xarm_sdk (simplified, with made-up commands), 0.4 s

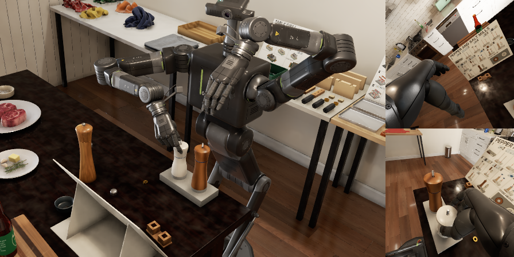R 292 40 171, -36 35 -87, 69 72 0, 33, tips 14 14 124, 15 79 125, 7 45 62, -10 43 56, -22 41 51. L 398 279 491, 0 0 -100, -100 0 0, 96, tips 15 12 123, 21 -106 124, 4 -106 125, -13 -107 122, -28 -104 102. Base. Camera 1270 932 1056, -65 -56 -52, -68 73 7
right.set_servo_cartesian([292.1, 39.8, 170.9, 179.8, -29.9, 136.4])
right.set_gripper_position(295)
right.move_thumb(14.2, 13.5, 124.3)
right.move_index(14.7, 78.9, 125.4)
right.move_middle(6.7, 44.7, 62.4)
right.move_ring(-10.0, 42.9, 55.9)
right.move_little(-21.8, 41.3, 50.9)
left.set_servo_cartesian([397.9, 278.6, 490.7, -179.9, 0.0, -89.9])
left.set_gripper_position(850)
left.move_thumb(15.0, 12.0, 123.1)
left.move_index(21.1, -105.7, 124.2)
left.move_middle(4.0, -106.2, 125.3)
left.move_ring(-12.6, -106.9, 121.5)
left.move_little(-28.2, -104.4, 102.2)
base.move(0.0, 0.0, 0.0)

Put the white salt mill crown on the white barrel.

right.set_servo_cartesian([291.8, 40.1, 170.4, 179.8, -29.9, 136.4])
right.set_gripper_position(339)
right.move_thumb(14.8, 9.8, 124.3)
right.move_index(14.7, 82.5, 125.9)
right.move_ring(-10.1, 43.2, 55.7)
right.move_little(-21.3, 40.9, 51.3)
left.set_servo_cartesian([398.2, 278.5, 490.7, -180.0, 0.0, -89.9])
base.move(0.0, 0.1, 0.0)
